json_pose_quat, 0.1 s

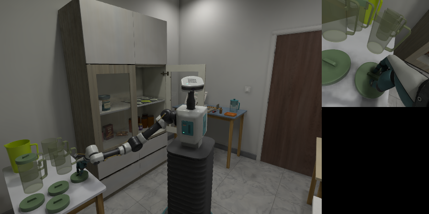R 502 -678 820, 25 -6 -97, -24 -97 0, 12, tips 15 28 124, 15 66 125, 6 44 74, -10 40 66, -21 39 60. Base. Camera 1171 362 1558, -86 -46 -23, -47 88 -1
{"arm": {"position": [0.502, -0.678, 0.820], "rotation": [0.016, 0.984, -0.119, 0.131], "gripper": 0.012, "thumb": [0.015, 0.028, 0.124], "index": [0.015, 0.066, 0.125], "middle": [0.006, 0.044, 0.074], "ring": [-0.010, 0.040, 0.066], "little": [-0.021, 0.039, 0.060]}, "base": [0.000, 0.000, 0.000]}

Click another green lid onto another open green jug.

{"arm": {"gripper": 0.005, "thumb": [0.015, 0.032, 0.124], "index": [0.015, 0.061, 0.125]}}
